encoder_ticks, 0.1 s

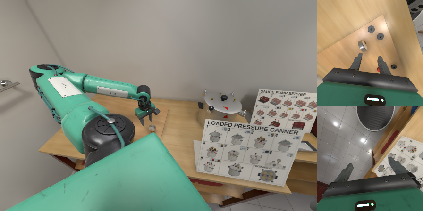R joints 106 44 -82 129 -69 97 -93, 397 -148 1146, 0 0 -100, 0 100 0, 110. L joints 73 112 -91 139 -98 74 -57, 269 476 940, 0 -1 -100, -100 -8 0, 48. Torso joints 654. Base. Head 57 41. Camera 99 72 1453, 41 63 -66, 84 -54 0
3256,2549,1115,3517,1268,3155,993,110,2875,3323,1017,3634,928,2888,1401,48,654,0,0,2048,2699,2517

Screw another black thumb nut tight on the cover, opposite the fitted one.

3257,2549,1115,3516,1268,3155,992,110,2870,3421,942,3640,893,2824,1474,48,653,0,0,2048,2698,2517
